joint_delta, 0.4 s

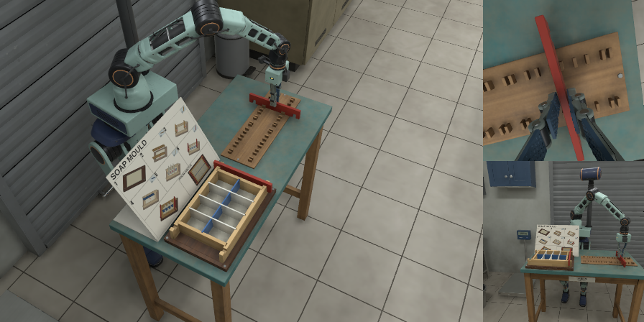R joints -34 51 27 86 -26 50 61, 380 443 63, -2 0 -100, -15 99 1, 16. Torso joints 389. Base. Camera 1171 -824 1395, -40 52 -76, 80 60 -1

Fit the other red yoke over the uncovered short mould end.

R500500500500500500500484 B500500500
